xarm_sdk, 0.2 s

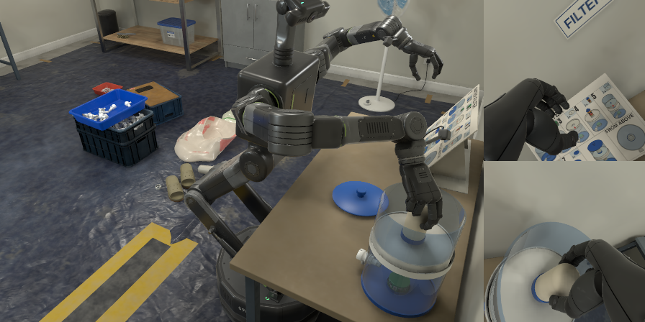R 540 -271 274, 0 1 -100, 71 -70 -1, 45, tips 16 16 124, 24 76 125, 6 77 125, -10 40 60, -21 39 54. L 411 391 376, 35 -1 -94, -94 0 -35, 38, tips 15 -21 124, 21 -73 125, 4 -74 125, -12 -73 122, -28 -76 109. Base. Camera 558 -1103 940, -45 70 -56, 85 52 -3
right.set_servo_cartesian([539.8, -270.8, 273.5, -179.5, -0.5, 45.5])
right.set_gripper_position(397)
right.move_thumb(15.6, 16.5, 124.4)
right.move_index(24.1, 76.0, 125.1)
right.move_middle(6.0, 76.6, 124.9)
right.move_ring(-9.6, 40.1, 60.2)
right.move_little(-21.0, 39.5, 54.4)
left.set_servo_cartesian([411.2, 391.4, 375.6, -159.8, -0.4, -90.3])
left.set_gripper_position(332)
left.move_thumb(15.4, -20.9, 124.3)
left.move_index(20.8, -73.3, 125.2)
left.move_middle(3.6, -73.5, 124.9)
left.move_ring(-12.2, -73.4, 121.5)
left.move_little(-27.6, -76.0, 109.1)
base.move(0.0, 0.0, 0.0)

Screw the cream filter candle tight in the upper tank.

right.set_servo_cartesian([539.6, -272.2, 271.2, -179.8, 0.2, 17.5])
right.set_gripper_position(267)
right.move_thumb(16.6, 41.5, 118.4)
right.move_index(22.7, 62.5, 122.7)
right.move_middle(6.0, 63.2, 121.4)
right.move_ring(-9.6, 40.7, 57.6)
right.move_little(-20.7, 39.6, 53.0)
left.set_servo_cartesian([411.6, 391.3, 375.6, -159.8, -0.4, -90.3])
left.set_gripper_position(331)
left.move_thumb(15.5, -20.8, 124.3)
left.move_index(20.8, -72.8, 125.2)
left.move_middle(3.6, -73.6, 124.9)
left.move_little(-27.7, -76.1, 109.1)
base.move(0.1, 0.0, 0.0)
